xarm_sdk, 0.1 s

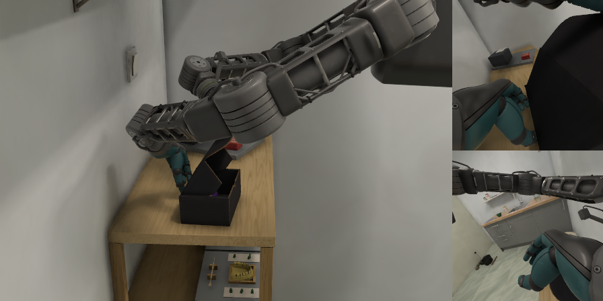R 349 73 1082, -83 -10 -55, -9 100 -4, 30, tips 15 24 124, 21 69 125, 4 70 125, -10 69 122. L 514 123 930, -26 -4 -96, -20 98 2, 50, tips 12 -14 124, 20 -79 125, 4 -79 125, -12 -80 122. Base. Camera 86 1262 1473, 25 -90 -35, -96 -27 -1
right.set_servo_cartesian([349.0, 72.6, 1081.9, -175.6, -56.2, -178.5])
right.set_gripper_position(267)
right.move_thumb(14.8, 24.2, 124.4)
right.move_index(21.3, 69.0, 125.4)
right.move_middle(3.8, 69.8, 125.4)
right.move_ring(-9.9, 68.8, 121.6)
left.set_servo_cartesian([513.8, 123.0, 930.3, 179.0, -15.2, -168.1])
left.set_gripper_position(443)
left.move_thumb(11.8, -14.2, 124.2)
left.move_index(19.6, -79.1, 125.1)
left.move_middle(3.7, -79.4, 125.3)
left.move_ring(-12.1, -79.7, 121.6)
base.move(0.0, 0.0, 0.0)

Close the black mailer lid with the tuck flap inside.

right.set_servo_cartesian([344.0, 70.8, 1065.6, -174.4, -53.0, -180.2])
right.set_gripper_position(264)
right.move_thumb(14.9, 24.6, 124.4)
right.move_middle(3.7, 69.8, 125.3)
right.move_ring(-12.9, 71.4, 122.2)
left.set_servo_cartesian([508.8, 121.8, 928.3, 179.0, -15.7, -168.4])
left.set_gripper_position(445)
left.move_thumb(17.8, -14.2, 124.2)
left.move_index(22.1, -79.5, 125.1)
left.move_ring(-12.0, -79.3, 121.6)
base.move(0.0, 0.1, 0.0)
